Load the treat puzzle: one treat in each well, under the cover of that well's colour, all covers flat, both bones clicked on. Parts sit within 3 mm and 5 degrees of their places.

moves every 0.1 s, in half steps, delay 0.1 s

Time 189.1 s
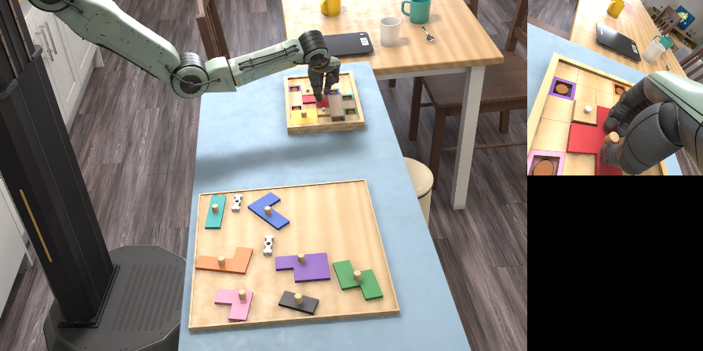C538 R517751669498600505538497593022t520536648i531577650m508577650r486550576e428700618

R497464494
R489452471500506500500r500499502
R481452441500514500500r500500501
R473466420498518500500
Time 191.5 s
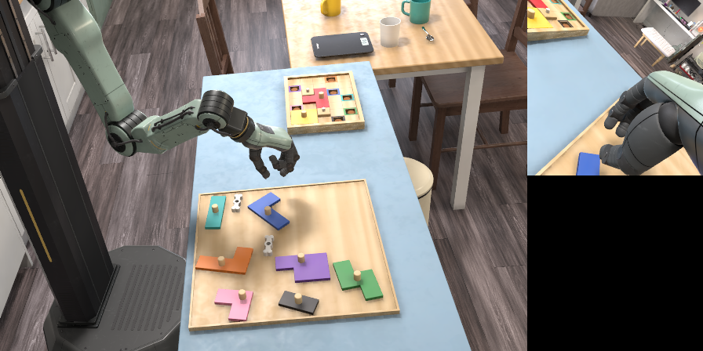C538 R480739554501600502595499531022t520536648i531577650m508577650r487548579e389720583

R478534434496514502500
R486538459498510500500
R494534482
R497520494
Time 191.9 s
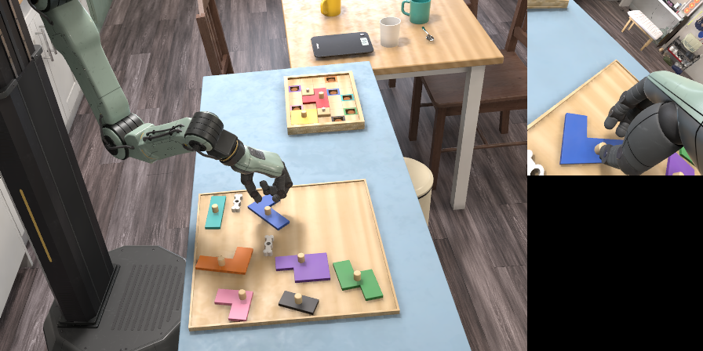C538 R476748542500600501598500521022t520536648i531577650m508577650r487548579e386721582

hold
hold
hold
R500512500
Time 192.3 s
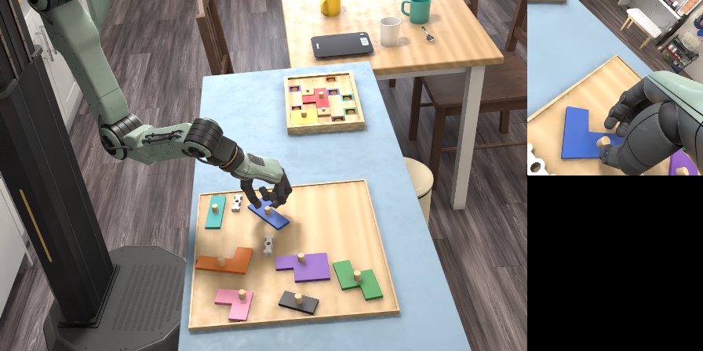C538 R476748542500600500598500521022t520536648i531577650m508577650r487548579e386721582

R500522500
R500524500
R500520500
R500514502498502500500
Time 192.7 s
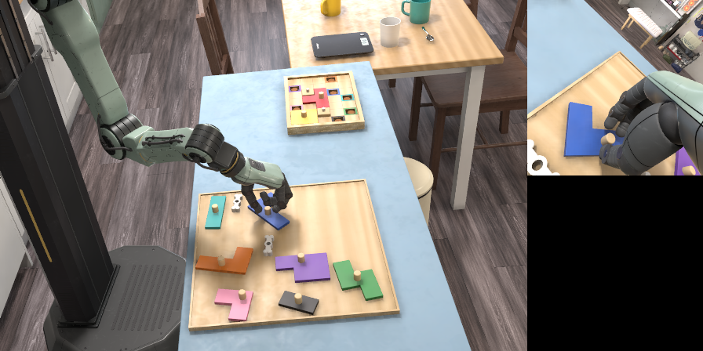C538 R476753542500600500598500521022t520536648i531577650m508577650r487548579e385721583

hold
R500500500500500500500
hold
Rt500501500i500499500m500499500
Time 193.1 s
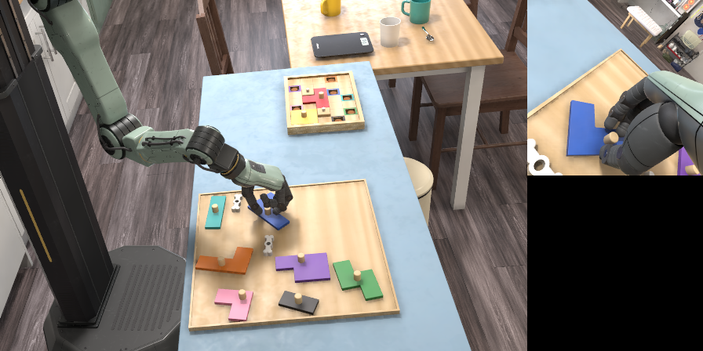C538 R476754542500600500598500521022t520536648i531577650m508577650r487548579e385721583

Rt500504500i500495500m501496500
R500498500
Rt500504500i500495500m500496500
Rt500503500i500495500m500495500
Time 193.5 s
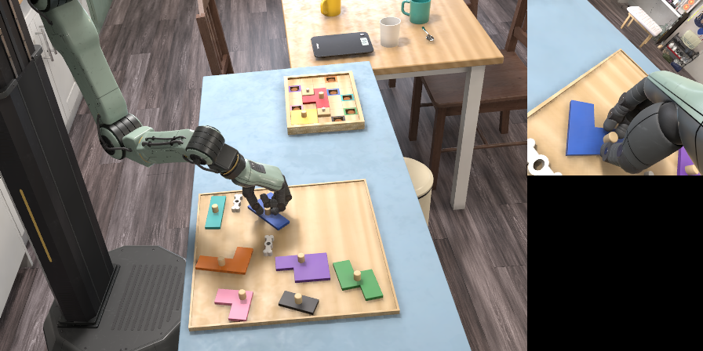C538 R476754542500600500598500521014t520539648i531572650m508573650r487548579e385721583

Rt499503500i500495500
Rt499503500i500495500m500495500
Rt500499500i500499500m499500500
Rt501503499i499498499m500499499r500500499
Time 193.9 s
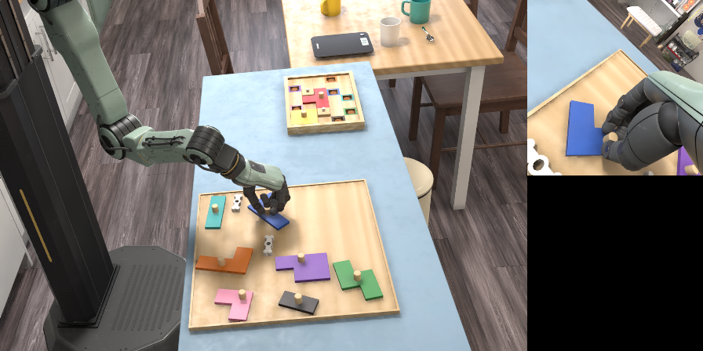C538 R476754542500600500598500521009t519541649i531568650m508569650r487548579e385721583

Rt501508497i499497498m500497498r500500497
R500498500t501509497r500500496
R500482500t501508498i499496499m500496499
R500462502r500500497
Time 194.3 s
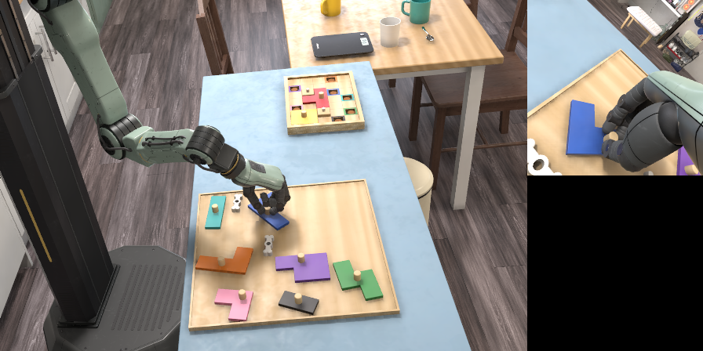C538 R476752542500600500598500521007t520543648i531568650m508569649r487548576e385721583

R505444514500502500500r500500497
R513432531500504500500r500500497
R521442554500508500500r500501497
R529460576500510500500r500501497
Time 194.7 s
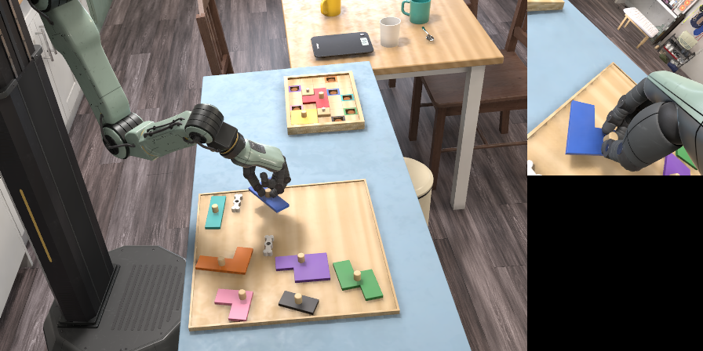C538 R479739548500600499598500517007t520542648i531568650m508569650r487549572e388721584

R534478587500512502500
R536488593502512500500t500507498r500501497
R537494597502512500500
R535498597500514500500
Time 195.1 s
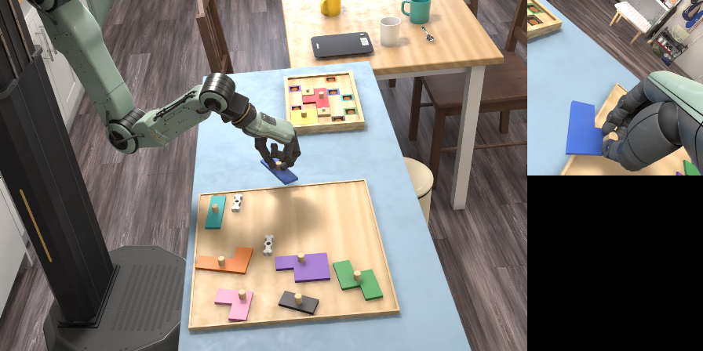C538 R486736569499600500600501508007t520542648i531568650m508569650r487550568e389722591

R537500597500514498500r499502499
R536500595502514498500
R537500597502514500500
R537500597500512500500
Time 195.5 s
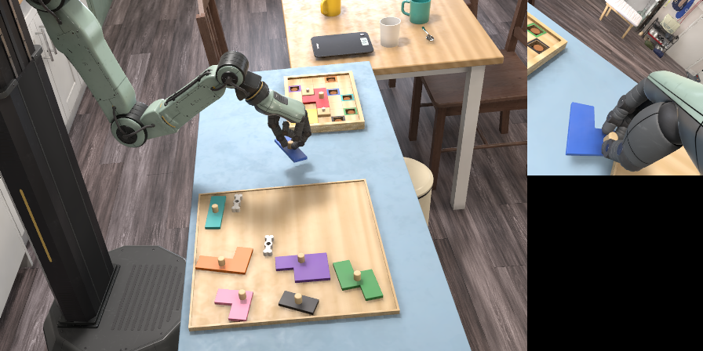C538 R494736591499600500600501496007t520542648i531567650m508569650r486552567e391722599

R536498595500512498500
R537500597502514498500
R537500597502514500500
R537498597500512500500
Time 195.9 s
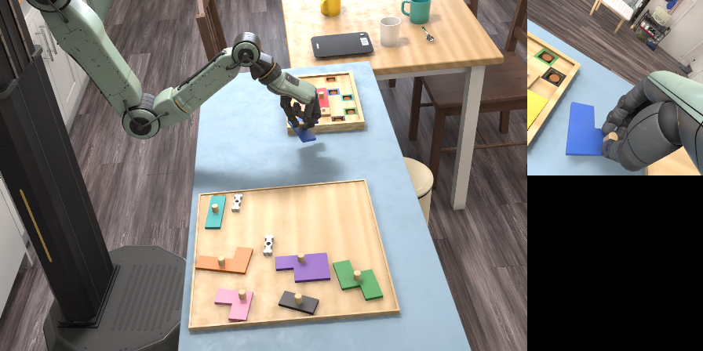C538 R503736613499600500599501486006t520542648i531567650m508569650r486552567e397720606

R537500597500512498500
R537500597500514498500
R535498597502514500500
R536498595502514500500
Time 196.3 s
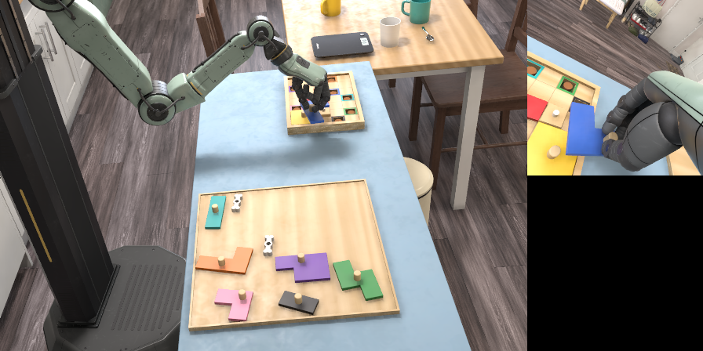C538 R510736635499600500597500475006t520542648i531567650m508569650r486552567e406715616

R536500595500514498500
R537498597500512498500
R535500597502512500500
R534502593502512500500
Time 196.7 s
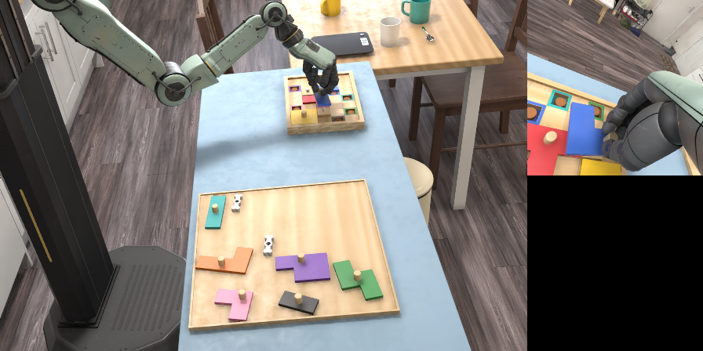C538 R518736657499600500594501465006t520542648i531567650m508569650r486552567e415707629

R534508589500512498500
R533514583500512498500
R526528572502510498500
R521538558502508498500
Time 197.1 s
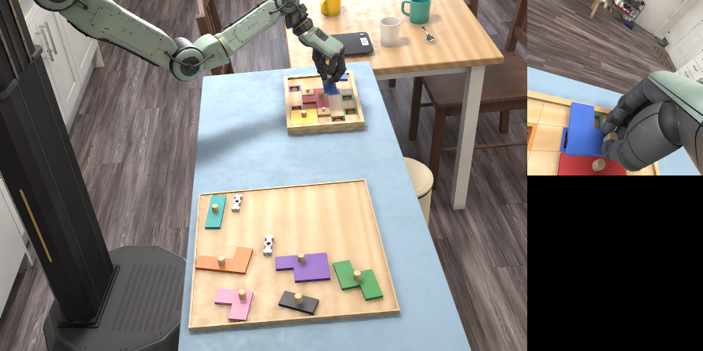C538 R525740675499600500590500457006t520542648i531567650m508569650r486552567e424696641

R513540533
R507532513
R502520502
hold
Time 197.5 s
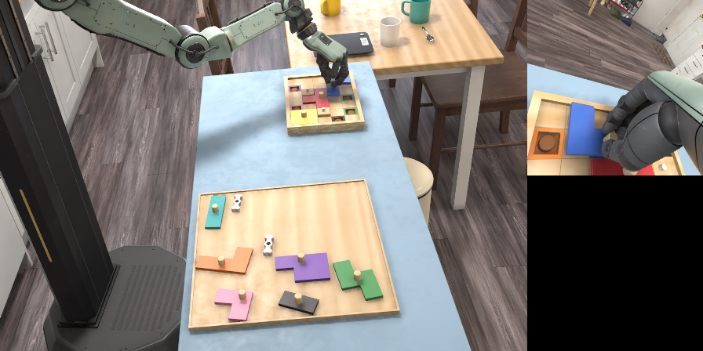C538 R527747680500600500589500455006t520542648i531567650m508569650r486552567e426692644

R500500498500502500500
hold
hold
hold
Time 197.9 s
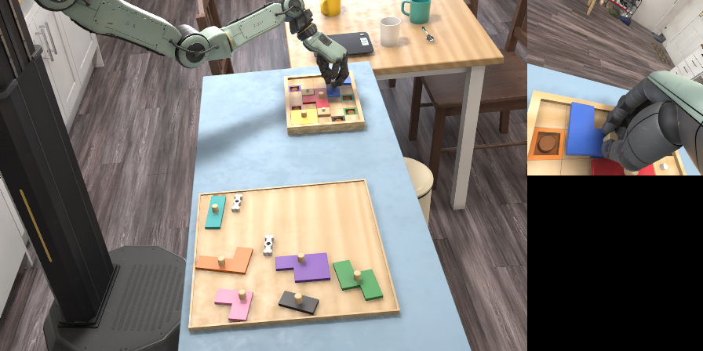C538 R527747680500600500589500454006t520542648i531567650m508569650r486552567e426692644

R498500498502498498500
R498500498504496496500
R500500498504496496500
R500498498504496498500
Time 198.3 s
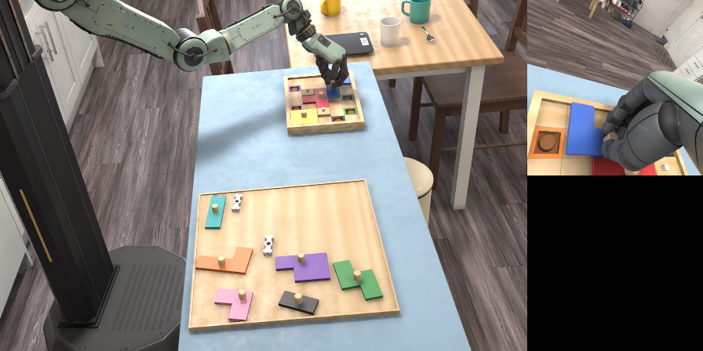C538 R527747680502600502590499456006t520542648i531567650m508569650r486552567e424694643

R498500498504494498500
R500500498506494495500
R500498498506496495500
R498500498504496498500
